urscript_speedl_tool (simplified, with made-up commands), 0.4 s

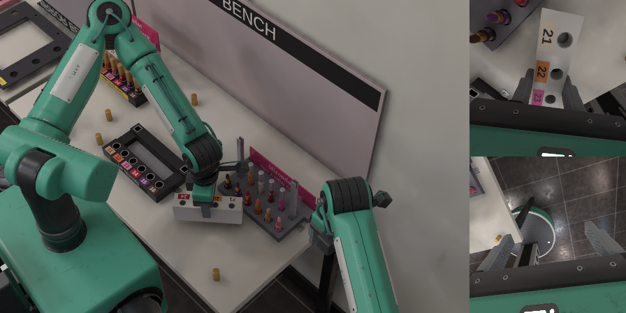R 168 1153 653, 0 100 0, 63 0 -78, 110. L -103 1359 925, 0 100 -1, -10 0 -99, 40. Camera 1434, -2 78 62, 100 3 0

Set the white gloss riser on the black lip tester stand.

right: speedl(in_tool([0.000, 0.000, 0.000, 0.00, 0.00, 0.00]), a=5)
right: rq_move(0)
left: speedl(in_tool([-0.061, -0.046, -0.010, 0.00, 0.00, -0.73]), a=5)
left: rq_move(254)
